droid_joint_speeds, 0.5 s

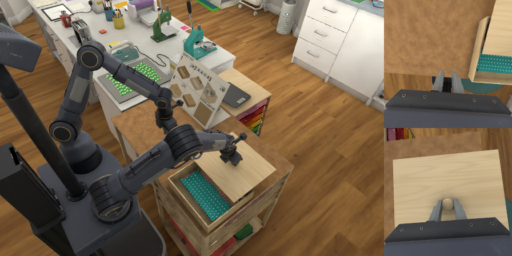R joints 9 46 1 87 -38 26 20, 606 -259 121, 38 0 -93, 0 -100 0, 27. L joints -31 41 -1 97 -20 54 44, 423 12 197, 0 0 -100, 0 -100 0, 19. Torso joints 574. Base. Camera 8 -716 1156, 41 53 -74, 79 -61 0

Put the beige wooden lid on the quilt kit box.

[-0.19, -0.32, -0.36, 0.74, -0.20, -0.46, 0.28, 1.00, 0.00, 0.00, 0.00, 0.00, 0.00, 0.00, 0.00, 0.83, 0.000, 0.000, 0.000, 0.000]
